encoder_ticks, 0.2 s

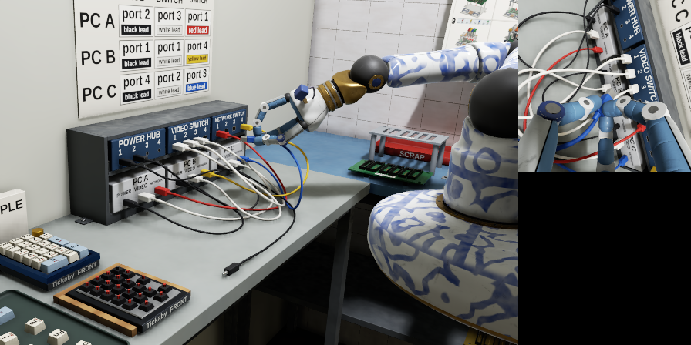R joints 92 81 88 138 -105 27 86, 506 -10 147, 69 49 -54, 71 -59 38, 5, tips 0 -13 145, 4 3 138, -11 8 145. Torso joints 513. Base. Camera -35 862 383, 50 -82 -29, -84 -54 6
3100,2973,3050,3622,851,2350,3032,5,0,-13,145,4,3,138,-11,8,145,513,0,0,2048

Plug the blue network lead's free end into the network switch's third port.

3102,2993,3053,3566,784,2401,3120,0,1,4,135,1,1,135,8,-11,129,513,0,0,2048
